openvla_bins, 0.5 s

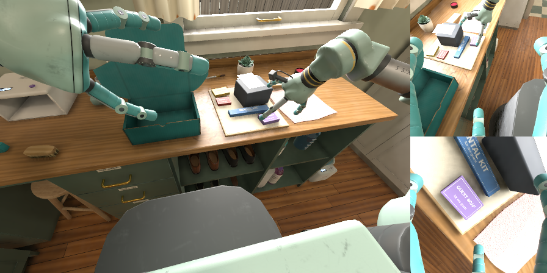R 261 -118 564, -16 26 95, 74 -61 29, 142, tips 0 -82 147, 71 41 147, -71 41 147. L -63 -97 227, 75 -7 66, 65 24 -72, 142, tips 0 82 147, 71 -41 147, -71 -41 147. Base. Camera 445, 0 -64 -77

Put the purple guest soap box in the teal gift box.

124 128 133 126 130 120 255 128 128 128 128 128 128 128 128 128 128 128 128 128 128 128 255 128 128 128 128 128 128 128 128 128 128 128 128
